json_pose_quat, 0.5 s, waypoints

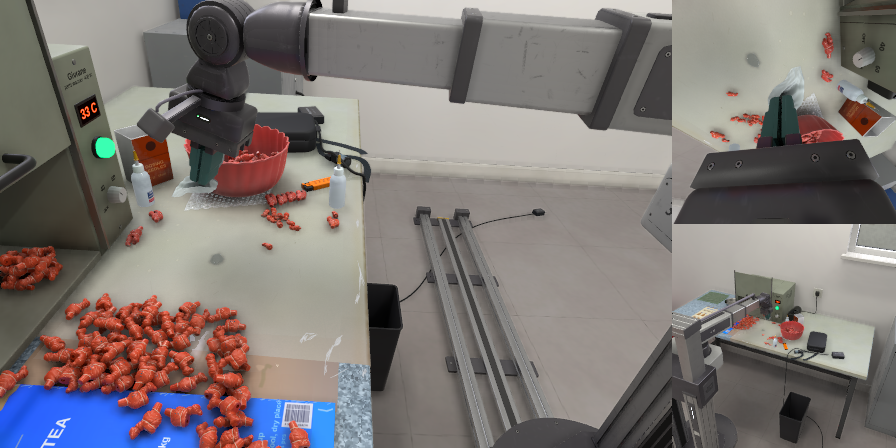R 732 -130 890, 26 -3 -96, 95 -19 26, 2. Camera 547 382 1148, 0 -84 -55, -100 -3 5
{"arm": {"position": [0.732, -0.130, 0.890], "rotation": [0.097, 0.765, 0.630, 0.091], "gripper": 0.002}}

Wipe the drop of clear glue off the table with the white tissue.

{"arm": {"position": [0.735, -0.121, 0.890], "rotation": [0.098, 0.750, 0.649, 0.085], "gripper": 0.005}}
